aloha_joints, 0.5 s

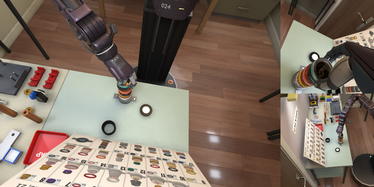R joints 118 58 -131 121 103 -32 -13, 428 -134 153, 0 0 -100, 44 90 0, 48, tips 13 8 105, 20 68 105, 5 68 105, -8 34 49, -18 33 44. Torso joints 664. Base. Camera 712 -69 621, -46 0 -89, -16 98 8
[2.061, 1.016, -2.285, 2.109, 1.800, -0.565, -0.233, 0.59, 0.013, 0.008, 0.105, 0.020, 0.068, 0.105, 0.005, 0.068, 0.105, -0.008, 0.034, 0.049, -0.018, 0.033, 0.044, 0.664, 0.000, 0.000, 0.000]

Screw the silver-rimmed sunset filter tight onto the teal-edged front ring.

[1.847, 1.017, -2.004, 2.380, 0.893, -1.079, 1.300, 0.41, 0.014, 0.026, 0.103, 0.019, 0.058, 0.104, 0.005, 0.057, 0.103, -0.008, 0.035, 0.048, -0.018, 0.034, 0.043, 0.665, 0.000, 0.000, 0.000]
